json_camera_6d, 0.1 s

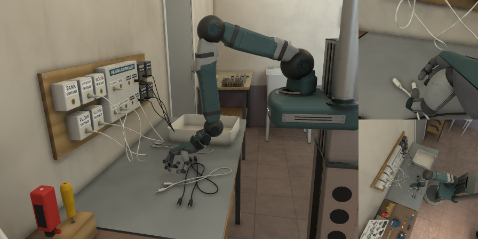R -22 209 1103, -25 95 -20, -84 -11 53, 12, tips 17 28 107, 17 66 108, 6 43 74. Base. Camera 566, -5 -96 -28
{"arm": {"position": [-0.022, 0.209, 1.103], "rotation": [-0.482, -0.297, -0.824, -0.840, -0.110, 0.531], "gripper": 0.012, "thumb": [0.017, 0.028, 0.107], "index": [0.017, 0.066, 0.108], "middle": [0.006, 0.043, 0.074]}, "base": [0.000, 0.000, 0.000]}

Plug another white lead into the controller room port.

{"arm": {"position": [-0.022, 0.209, 1.103], "rotation": [-0.483, -0.297, -0.824, -0.840, -0.111, 0.532], "gripper": 0.012, "thumb": [0.017, 0.027, 0.107], "index": [0.017, 0.066, 0.108], "middle": [0.006, 0.043, 0.074]}, "base": [0.000, 0.000, 0.000]}
